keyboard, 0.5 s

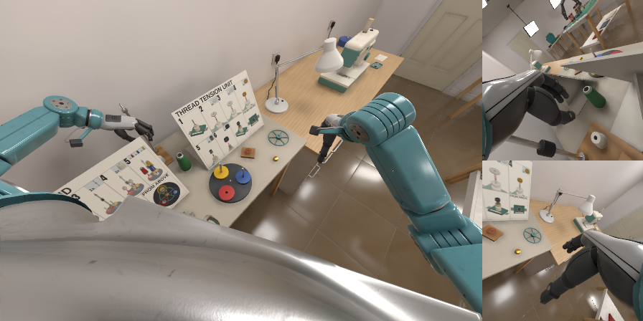R 247 388 308, 0 100 0, 30 0 95, 96, tips 15 -12 123, 21 106 124, 4 106 125. L -376 482 403, 21 98 8, -91 22 -35, 30, tips 15 -24 125, 24 -69 125, 6 -69 125. Base. Head 17 58. Camera 1532, 0 84 54, 100 0 0

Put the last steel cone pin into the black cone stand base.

L> a75 f49 s39 k2 q10 j5
